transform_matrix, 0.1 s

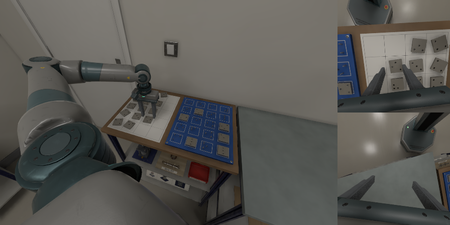R 519 -343 252, 0 0 -100, 0 100 0, 128. L 408 503 47, 0 0 -100, -50 86 0, 58. Base. Head 44 44. Camera 112 58 579, 52 49 -70, 69 -72 0
right matrix: -1.000 0.000 -0.002 0.519 0.000 1.000 0.001 -0.343 0.002 0.001 -1.000 0.252; gripper: 0.128
left matrix: -0.864 -0.504 -0.004 0.408 -0.504 0.864 -0.005 0.503 0.006 -0.002 -1.000 0.047; gripper: 0.058
base: 0.000 0.000 0.000
head: 0.763 0.775

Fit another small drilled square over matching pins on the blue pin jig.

right matrix: -1.000 0.000 -0.001 0.519 0.000 1.000 0.001 -0.343 0.001 0.001 -1.000 0.252
left matrix: -0.863 -0.505 -0.006 0.403 -0.505 0.863 0.001 0.513 0.005 0.003 -1.000 0.042
